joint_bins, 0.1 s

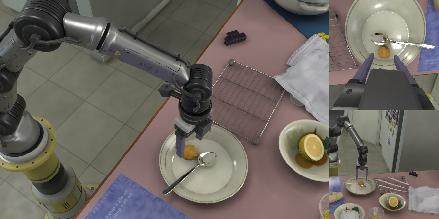R joints 39 21 16 82 0 60 39, 362 -297 960, 0 0 -100, -98 -21 0, 60. Camera 99 -599 1673, 31 49 -82, 84 -53 -1

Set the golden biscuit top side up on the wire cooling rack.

128 129 130 129 128 123 128 192
